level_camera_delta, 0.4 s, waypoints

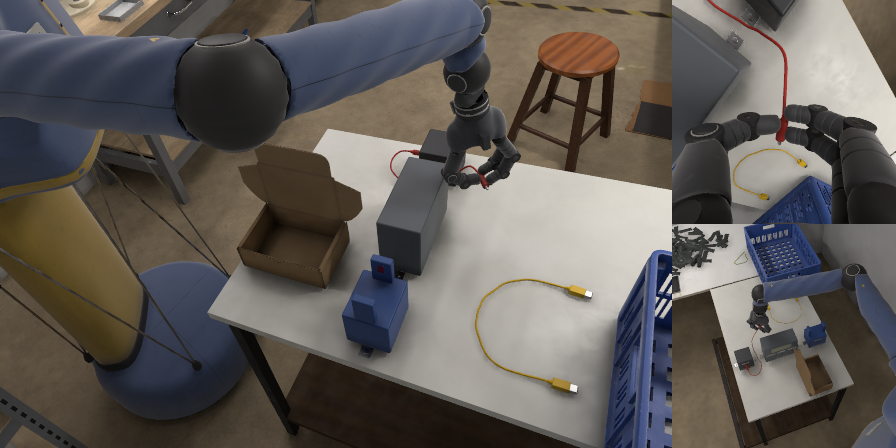R 203 763 761, 18 98 0, 95 -18 25, 3, tips 0 -15 158, 15 9 160, -15 12 161. Base. Camera 894, -9 75 66, 99 12 0

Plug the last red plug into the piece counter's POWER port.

R455467568499473483497t500507496i500493496m500493497 B500500500
